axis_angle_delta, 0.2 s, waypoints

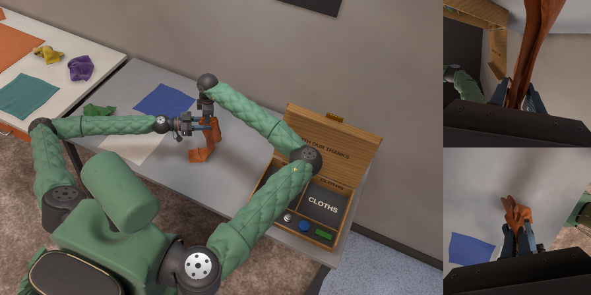R 763 62 1037, 0 0 -100, -88 -48 0, 6. L 765 60 1012, 48 -88 -1, 88 48 0, 37. Base. Camera -274 -430 2258, 59 23 -78, 41 -91 4

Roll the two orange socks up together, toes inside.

right gripper: 0.5
left position: 0.0 0.0 0.0; rotation: -0.96 0.25 -0.09 0.2
base: 0.0 0.0 0.0
